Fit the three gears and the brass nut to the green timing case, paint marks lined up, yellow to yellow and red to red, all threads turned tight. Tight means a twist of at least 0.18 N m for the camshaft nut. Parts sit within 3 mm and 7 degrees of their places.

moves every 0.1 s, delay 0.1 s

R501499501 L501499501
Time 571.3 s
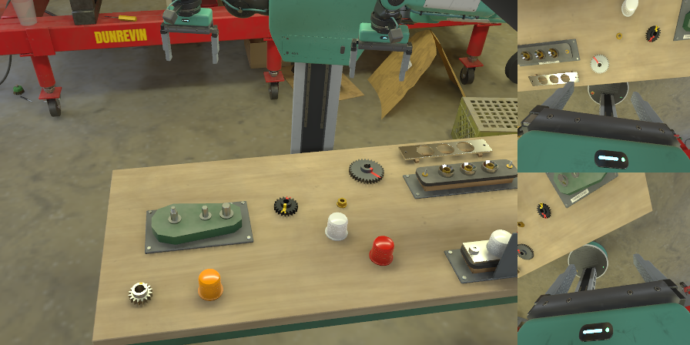C540 R454649548501600501401501513110e409581628 L570653533500600500401500513110e659613551

B501499504
B502495513
B504490527
B506486541
R499500501 B509482553
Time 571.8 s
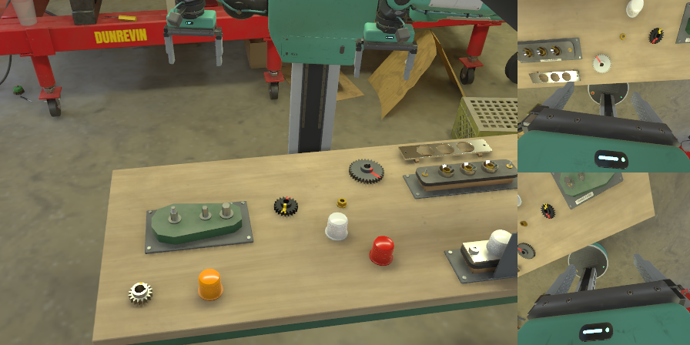C540 R458649542501600501400501508110e408581623 L574653534500600500400500507110e661613555

B511478562
B512476570
B513475575
B514473578
B514473578
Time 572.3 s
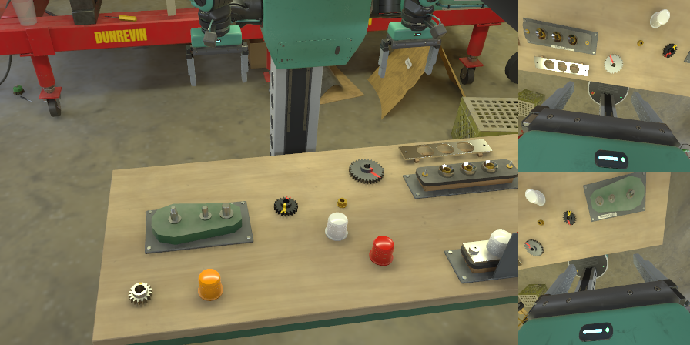C540 R475649519500600501401501484110e408581587 L591653538500600500401500483110e670613579

B513474576
B512476571
B511479563
B509482553
B507486541
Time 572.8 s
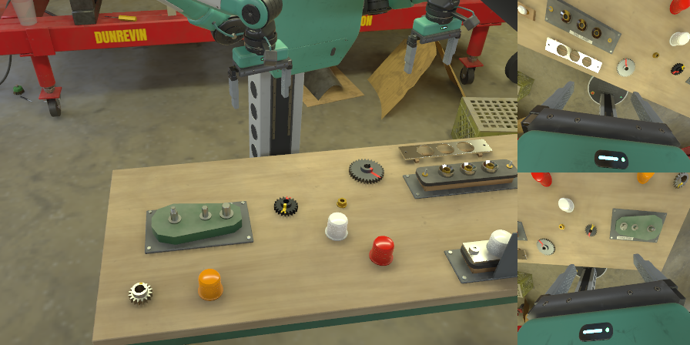C540 R499649499500600501409501460110e418581547 L606653547500600500409500459110e673613607

B504490528
L499499502 B502495514
hold
hold
hold
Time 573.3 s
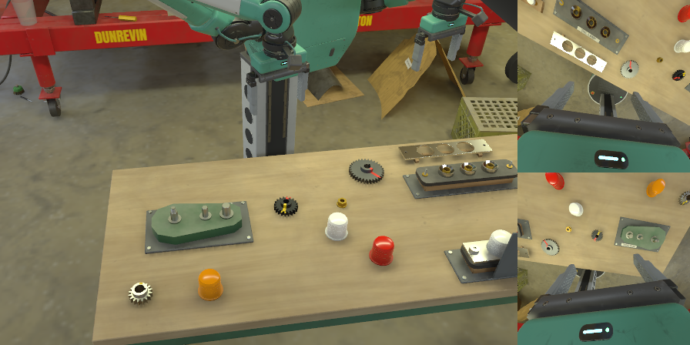C540 R507649495500600501412501453110e423581534 L610653550500600500412500452110e672613617

hold
hold
hold
hold
R507505506500504500460 L507499507
